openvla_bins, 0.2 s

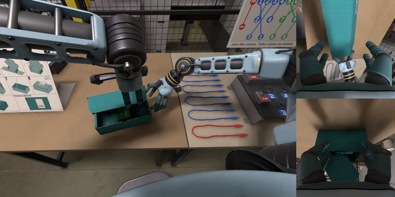R 12 13 591, -58 60 55, 27 78 -56, 73, tips 19 -45 131, 19 45 131, -19 46 131, -19 -46 131. L -61 -35 428, -10 25 96, -25 -94 22, 94, tips 19 55 131, 19 -55 131, -19 -55 132, -19 56 131. Base. Camera 567, 0 -59 -81

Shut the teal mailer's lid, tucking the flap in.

128 128 128 128 128 128 168 128 128 128 128 128 128 128 128 128 128 128 128 127 124 132 126 128 128 215 128 128 128 128 128 128 128 128 128 128 128 128 128 128 128
